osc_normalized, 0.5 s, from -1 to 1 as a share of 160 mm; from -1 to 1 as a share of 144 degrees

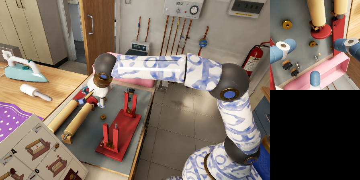R 618 -223 189, 24 -49 -84, 36 -76 55, 64, tips 0 -40 147, 35 20 147, -34 20 147. Base. Camera 517 308 621, -9 -80 -60, -100 6 8

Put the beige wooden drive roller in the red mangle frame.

[0.392, 0.014, -0.373, 0.037, 0.064, 0.217, 0.10, 0.000, 0.000, 0.000, 0.000, 0.000, 0.000, 0.000, 0.000, 0.000, 0.000, 0.000, 0.000]
